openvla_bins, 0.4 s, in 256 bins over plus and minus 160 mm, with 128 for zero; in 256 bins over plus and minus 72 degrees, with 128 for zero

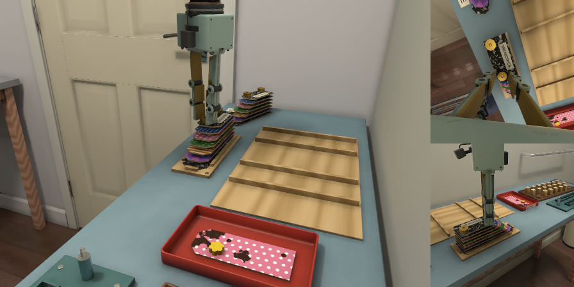R -26 -81 856, -1 91 41, 66 31 -68, 38. Camera 1302, 1 -91 -41

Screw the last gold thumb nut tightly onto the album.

128 128 128 128 91 111 55
